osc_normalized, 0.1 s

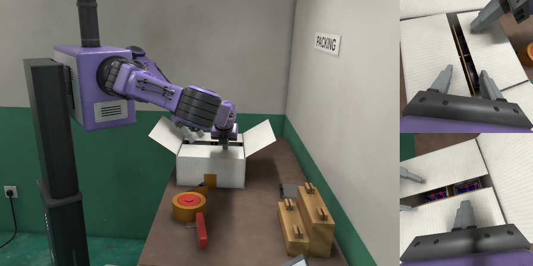R 465 -223 143, 43 45 -78, 72 -70 -1, 0. L 416 -94 149, 28 -58 -76, -90 -43 -1, 60. Base. Camera -286 -1157 601, 53 78 -32, 83 -56 1

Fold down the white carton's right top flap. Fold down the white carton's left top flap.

[0.000, 0.000, 0.000, 0.000, 0.000, 0.000, 0.97, -0.023, -0.011, -0.007, 0.002, -0.008, 0.007, -0.28, 0.000, 0.000, 0.000]
